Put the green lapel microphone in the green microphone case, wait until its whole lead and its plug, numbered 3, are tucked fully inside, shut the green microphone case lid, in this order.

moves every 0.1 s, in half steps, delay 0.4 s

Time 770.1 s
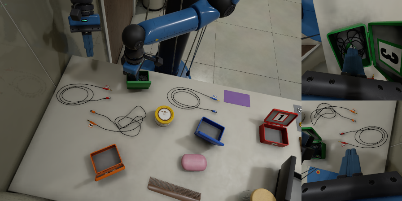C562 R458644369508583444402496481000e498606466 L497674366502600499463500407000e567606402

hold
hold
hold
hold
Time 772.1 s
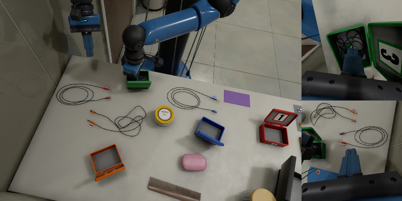C562 R458644369508583444402496481000e498606466 L497674366502600499463500407000e567606402

hold
hold
hold
hold
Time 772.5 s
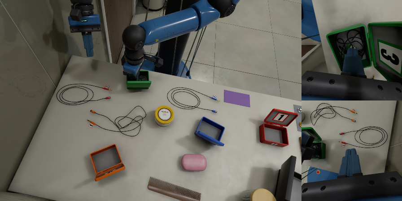C562 R458644369508583444402496481000e498606466 L497674366502600500463500407000e567606402

hold
hold
hold
hold
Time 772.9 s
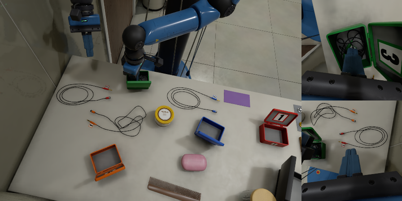C562 R458644369508583444402496481000e498606466 L497674366502600500463500407000e567606402

hold
hold
hold
hold
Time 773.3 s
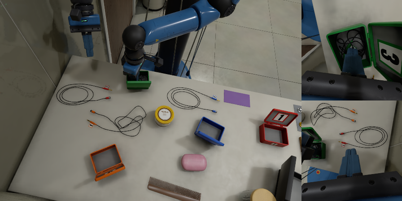C562 R458644369508583444402496481000e498606466 L497674366502600500463500407000e567606402

hold
hold
hold
hold
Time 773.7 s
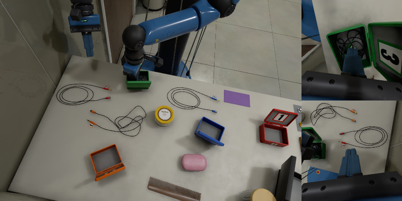C562 R458644369508583444402496481000e498606466 L497674366502600500463500407000e567606402

hold
hold
hold
hold
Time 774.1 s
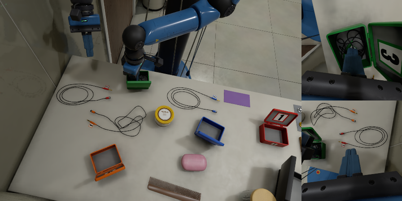C562 R458644369508583444402496481000e498606466 L497674366502600500463500407000e567606402

hold
hold
hold
hold
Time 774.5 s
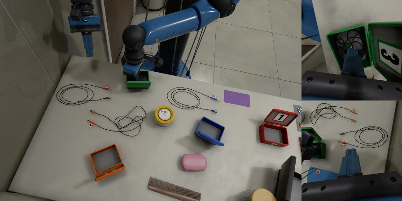C562 R458644369508583444402496481000e498606466 L497674366502600500463500407000e567606402

hold
hold
hold
hold
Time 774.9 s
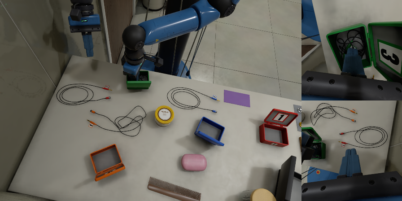C562 R458644369508583444402496481000e498606466 L497674366502600499463500407000e567606402

hold
hold
hold
hold
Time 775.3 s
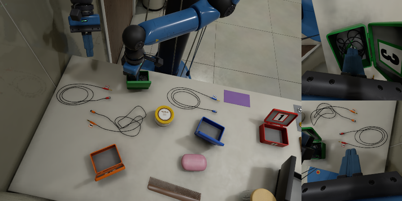C562 R458644369508583444402496481000e498606466 L497674366502600500463500407000e567606402

hold
hold
hold
hold
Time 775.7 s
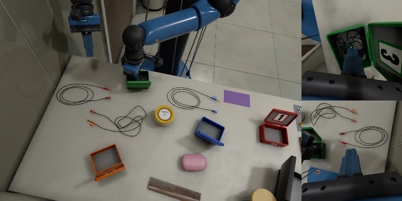C562 R458644369508583444402496481000e498606466 L497674366502600500463500407000e567606402

hold
hold
hold
hold
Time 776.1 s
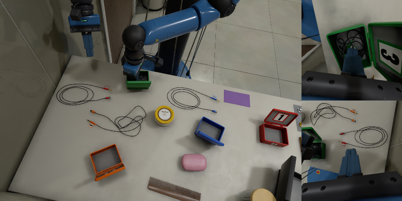C562 R458644369508583444402496481000e498606466 L497674366502600500463500407000e567606402

hold
hold
hold
hold
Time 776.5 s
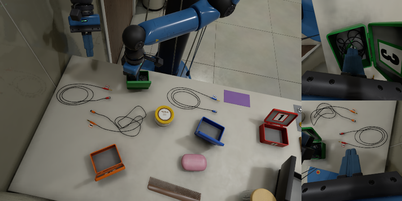C562 R458644369508583444402496481000e498606466 L497674366502600500463500407000e567606402

hold
hold
hold
hold
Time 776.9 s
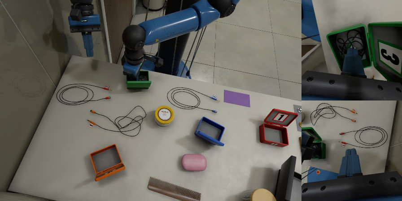C562 R458644369508583444402496481000e498606466 L497674366502600500463500407000e567606402

hold
hold
hold
hold
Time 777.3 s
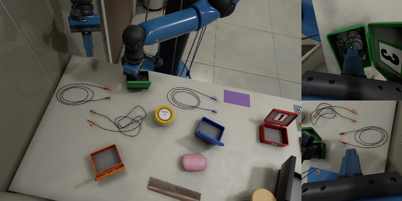C562 R458644369508583444402496481000e498606466 L497674366502600500463500407000e567606402

hold
hold
hold
hold
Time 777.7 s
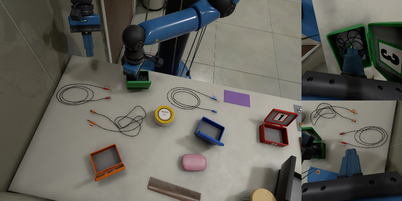C562 R458644369508583444402496481000e498606466 L497674366502600499463500407000e567606402

hold
hold
hold
hold
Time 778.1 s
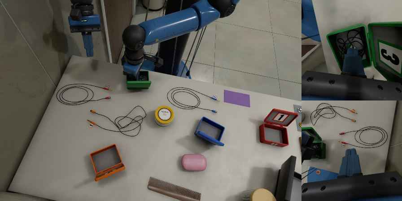C562 R458644369508583444402496481000e498606466 L497674366502600500463500407000e567606402

hold
hold
hold
hold
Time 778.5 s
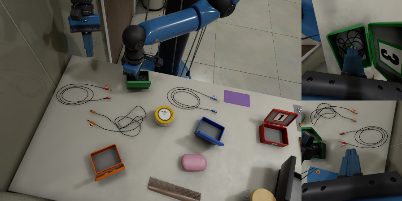C562 R458644369508583444402496481000e498606466 L497674366502600499463500407000e567606402

hold
hold
hold
hold
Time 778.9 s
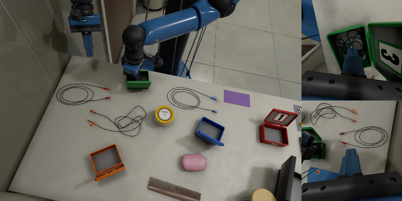C562 R458644369508583444402496481000e498606466 L497674366502600500463500407000e567606402

hold
hold
hold
hold
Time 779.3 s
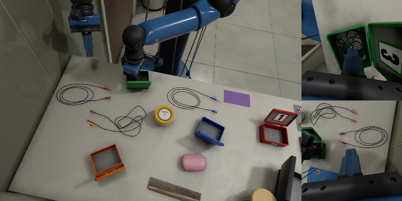C562 R458644369508583444402496481000e498606466 L497674366502600500463500407000e567606402

hold
hold
L500498500500500500514
L500498500500500500511
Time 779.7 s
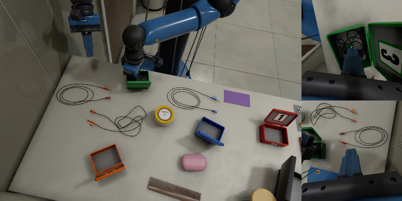C562 R458644369508583444402496481000e498606466 L497674366502600499463500407000e567606402

hold
hold
hold
L500488500
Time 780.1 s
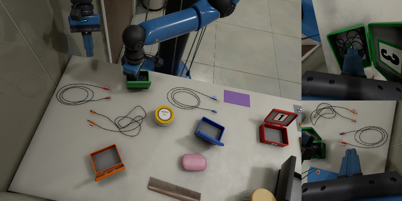C562 R458644369508583444402496481000e498606466 L497674366502600500463500407000e567606402

L500472500
L502464503
L504462505499502498500
L505470504493520500500
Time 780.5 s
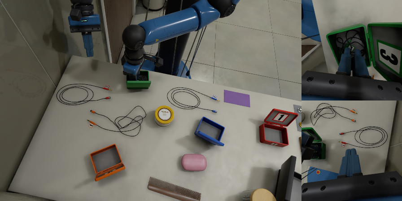C562 R458644369508583444402496481000e498606466 L497674366502600499463500407011e567606402

L507480502485542503500
L509488506481554504500
L511490509478558504500
L511492509476558505500
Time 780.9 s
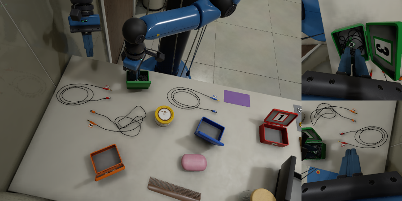C562 R458644369508583444402496481000e498606466 L498667366502600499463500407011e568606403

L511492509478558506500
L511490509478558504500
L510490510478560504500
L510490510478560506500
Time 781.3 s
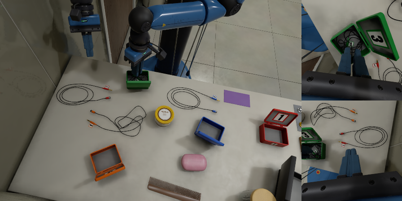C562 R457644369508583444402496481000e498606466 L500664367496599486431487429011e575608407

L511490512478558506500
L508490511481550504500
L507494510485540503500
L504496505491524501500
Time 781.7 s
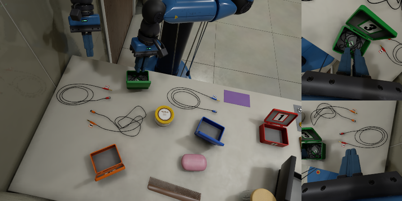C562 R458644369508583444402496481000e498606466 L502662369483595474408475469011e587609412

L501498502
hold
L500500500500500500500
hold
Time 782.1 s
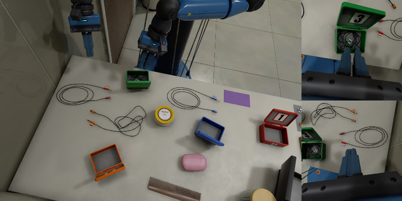C562 R458644369508583444402496481000e498606466 L504660372468590470405470510011e598608416

L500500500500500500503
L500492493
L499480481501502502497
L496466468501506504500
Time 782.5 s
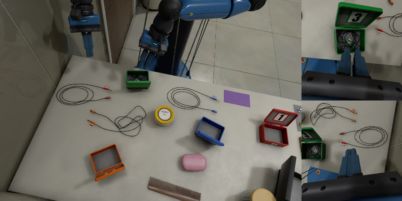C562 R457644369508583444402496481000e498606466 L504659372467589469406470515011e599608417

L494454455500506503500
L494456440500506503497
L494464430
L492478424500502500497
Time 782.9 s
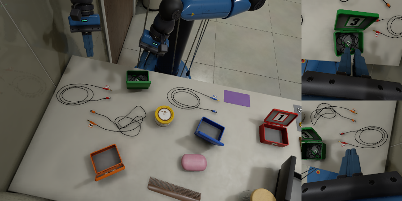C562 R458644369508583444402496481000e498606466 L504656369466589470406469516014e598608417

L490490421
L491506433500500500500
L492520449
L497532472
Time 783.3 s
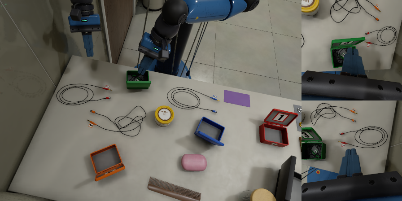C562 R458644369508583444402496481000e498606466 L502648355463588472408467519000e592609415

L500540493
L500534507
L499520513
L499508513
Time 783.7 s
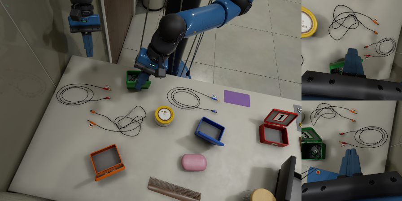C562 R457644369508583444402496481000e498606466 L500650342463588472408467520000e583609409

L498500511
L498496511
L501494512
L501494512
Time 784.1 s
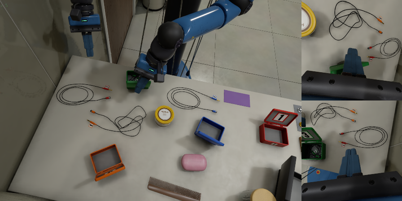C562 R458644369508583444402496481000e498606466 L500657343463588472408467520000e584609410

L498496511
L498496511
L500496510
L500496510
